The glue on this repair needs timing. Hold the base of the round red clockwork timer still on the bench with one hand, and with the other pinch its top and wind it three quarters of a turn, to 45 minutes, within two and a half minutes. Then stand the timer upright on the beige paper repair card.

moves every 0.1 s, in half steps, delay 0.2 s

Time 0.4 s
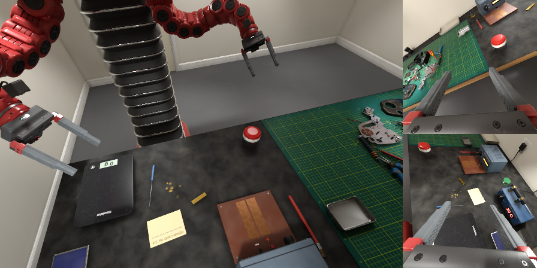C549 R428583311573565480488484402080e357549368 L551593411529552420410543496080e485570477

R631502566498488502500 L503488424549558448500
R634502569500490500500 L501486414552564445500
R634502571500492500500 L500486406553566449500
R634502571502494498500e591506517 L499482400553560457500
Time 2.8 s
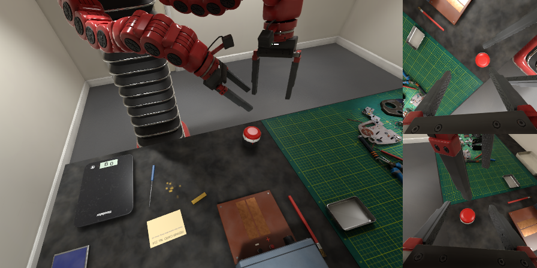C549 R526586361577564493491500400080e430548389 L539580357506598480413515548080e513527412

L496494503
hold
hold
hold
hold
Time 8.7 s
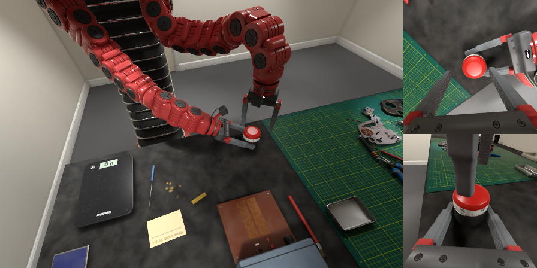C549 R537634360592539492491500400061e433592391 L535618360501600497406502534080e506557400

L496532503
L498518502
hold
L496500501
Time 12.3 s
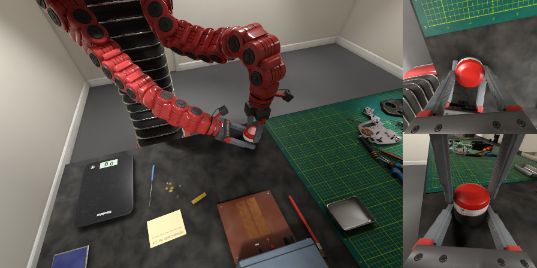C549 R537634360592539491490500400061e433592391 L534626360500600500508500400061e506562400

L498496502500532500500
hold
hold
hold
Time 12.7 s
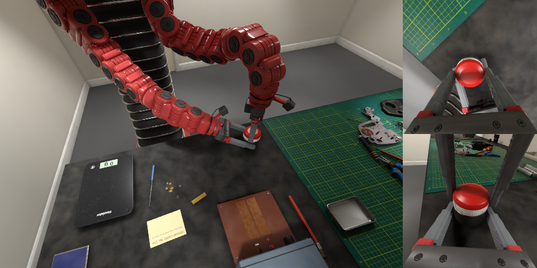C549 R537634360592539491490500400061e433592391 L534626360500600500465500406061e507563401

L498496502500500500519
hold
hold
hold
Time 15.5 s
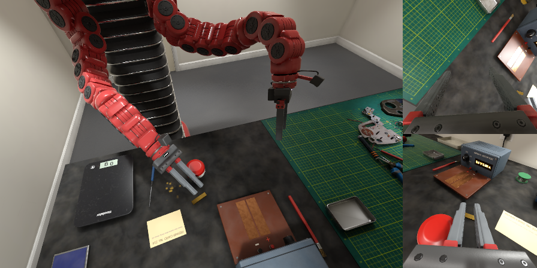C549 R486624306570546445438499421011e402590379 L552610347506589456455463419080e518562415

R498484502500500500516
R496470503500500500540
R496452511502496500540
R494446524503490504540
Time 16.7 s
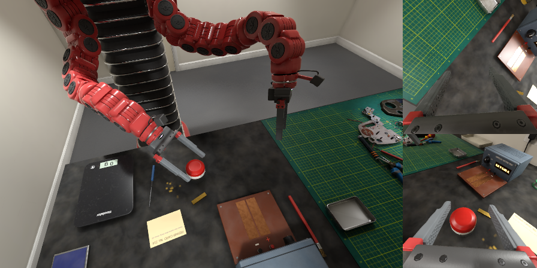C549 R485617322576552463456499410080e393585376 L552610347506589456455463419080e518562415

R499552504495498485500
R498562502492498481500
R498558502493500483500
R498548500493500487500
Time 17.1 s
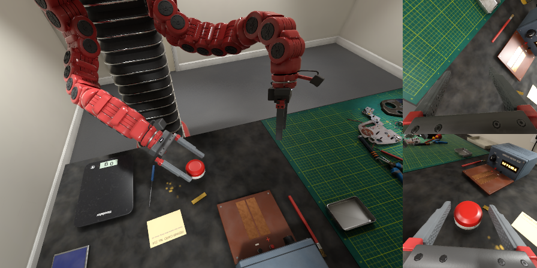C549 R485623324581548465460500408080e391590378 L552610347506589456455463419080e518562415

R498538502496500491500
R498528500
R498516502
hold
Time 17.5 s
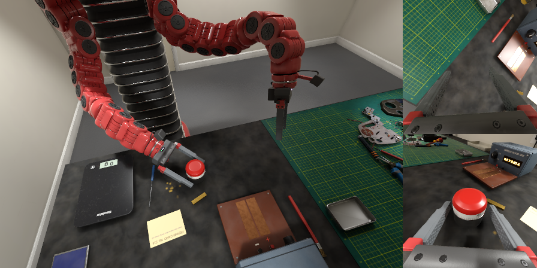C549 R486632324584539464460500408080e392601384 L552610347506589456455463419080e518562415

hold
hold
R498498502500500500460
R498496502500500500460
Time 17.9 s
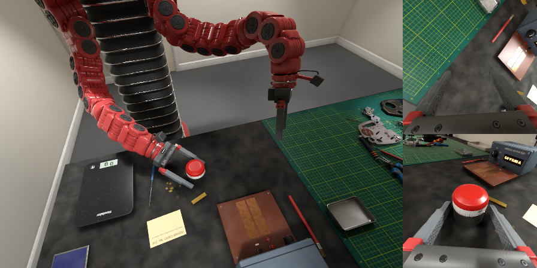C549 R486634324584539463460500408080e392602384 L552610347506589456455463419080e518562415

R498496500500500500460
R496496501500500500460
R498496500500500500490
R498496502500500500490
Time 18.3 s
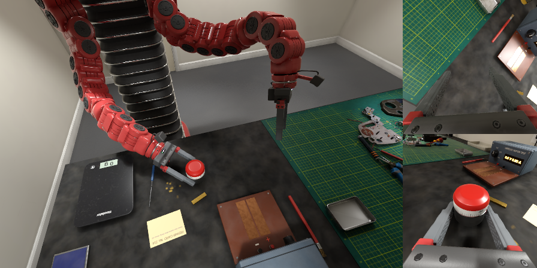C549 R486634324584539464460500408061e392602384 L552610347506589456455463419080e518562415

R498496502500500500490
hold
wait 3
R495482497500502498500
R492464491500504500500
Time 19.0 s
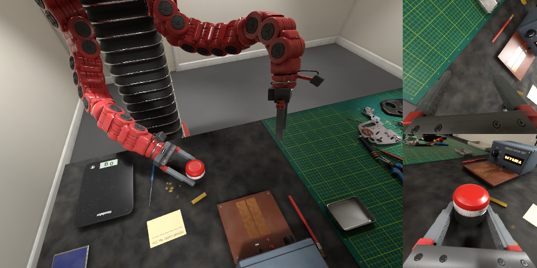C549 R486634324584540464460500408061e392602384 L552610347506589456455463419080e518562415

R486440478500508500500
R478426463500514502500
R467436437500524502500
R457460415503532504500e500452471
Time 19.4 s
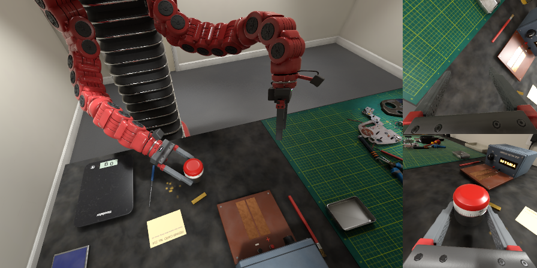C549 R484626320582540460456500410061e390597381 L552610347506589456455463419080e518562415

R447486398500538502500e510466478
R442502391500540500500e521476484
R444510393498540498500e533490491
R445512399495540497500
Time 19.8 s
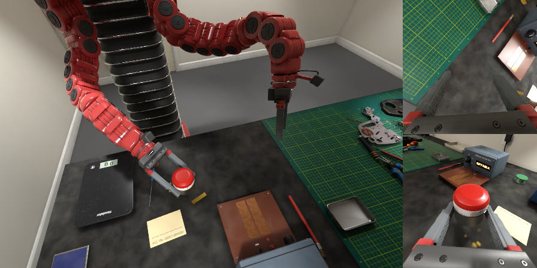C549 R477622307574542448442500418061e389592378 L552611347506589456455463419080e518562415

R453516420495532497500
R462514440496526499500
R477506466
hold
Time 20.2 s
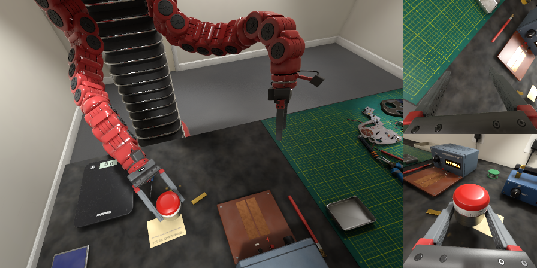C549 R468625290562539432426500433061e396591376 L552611347506589456455463419080e518562415

hold
R496498501
hold
hold
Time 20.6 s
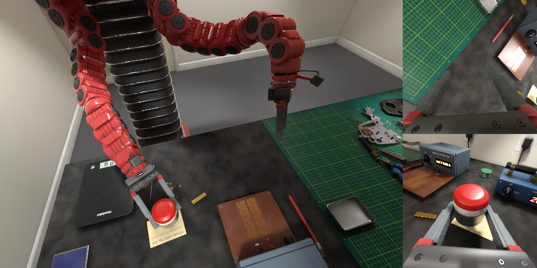C549 R467625288559539430424500435061e397590376 L552610347506589456455463419080e518562415

hold
R487510488500502498500
R481522475
R482530471
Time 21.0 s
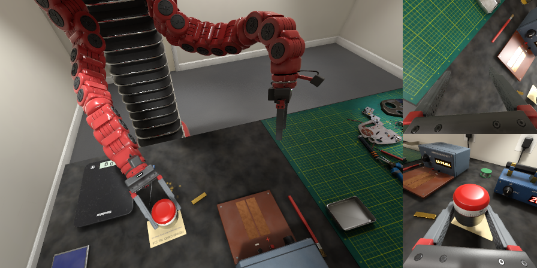C549 R466626287559539430423500436061e397591376 L552610347506589456455463419080e518562415

R490528480
R494526491
R496522499
R498510502
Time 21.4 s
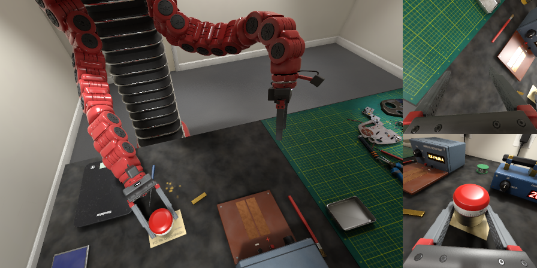C549 R464631283559539429423500436061e398594374 L552611347506589456455463419080e518562415

hold
hold
hold
R498500502500500500519
hold
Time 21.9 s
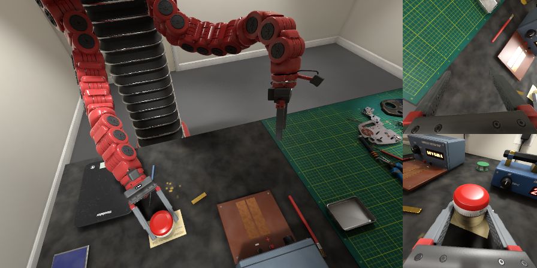C549 R464634283559539429423500436061e399596374 L552610347506589456455463419080e518562415

hold
hold
R496496503
hold
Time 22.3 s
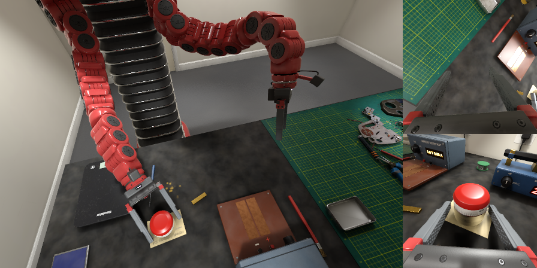C549 R464634282559539429423500436080e399596374 L552611347506589456455463419080e518562415

R493488507
R487474515500496498500
R478456525496492503500
R472444532488486511500
R469440539481482518500
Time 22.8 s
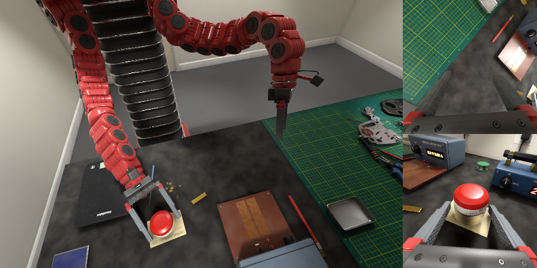C549 R463632284560539430424500435080e396596374 L552611347506589456455463419080e518562415

R469444539476480521500
R473448538474478523500e431478503
R474452534474480523500
R477458529476482521500
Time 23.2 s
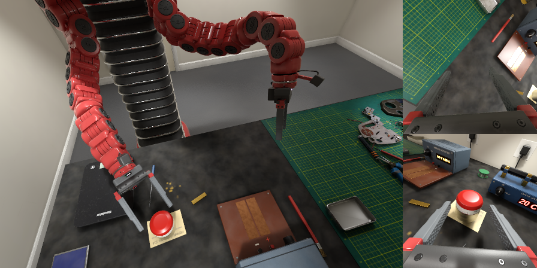C549 R459624288562538431430488430080e386594376 L552610347506589456455463419080e518562415

R481466526479486518500
R485474519484490513500
hold
hold
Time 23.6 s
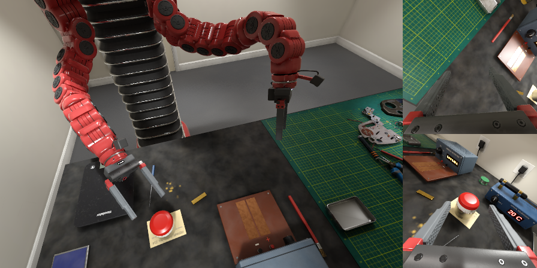C549 R455616294564537433441467426080e376589377 L552610347506589456455463419080e518562415

hold
R499498504
hold
hold
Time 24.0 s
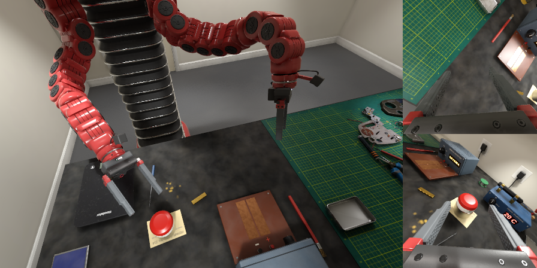C549 R454615294564536433443464426080e375589377 L552610347506589456455463419080e518562415

hold
hold
hold
hold
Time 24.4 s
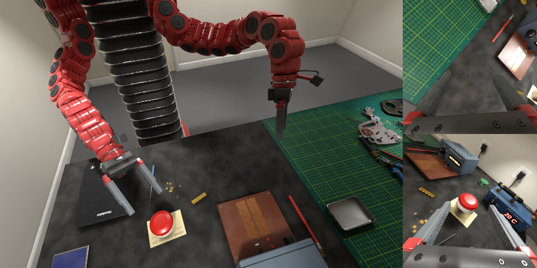C549 R454615295564536433443464426080e375589377 L552610347506589456455463419080e518562415

hold
hold
hold
hold
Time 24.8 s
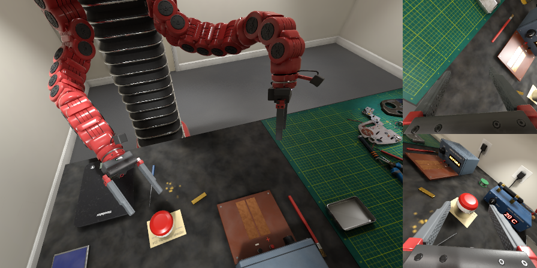C549 R454615295565536433443464426080e375589377 L552610347506589456455463419080e518562415

hold
hold
hold
hold
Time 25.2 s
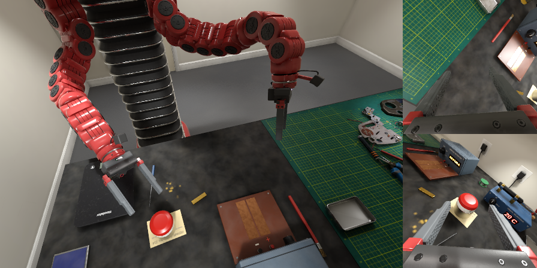C549 R454615295565536433443464426080e375589377 L552610347506589456455463419080e518562415

hold
hold
hold
hold
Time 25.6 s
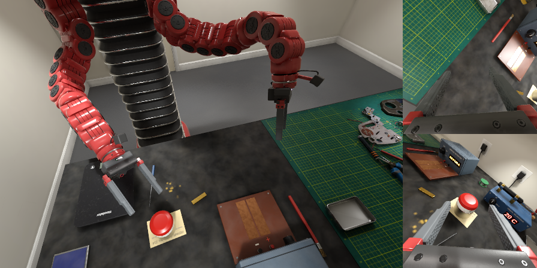C549 R454615295565536433443464426080e375589377 L552610347506589456455463419080e518562415

done
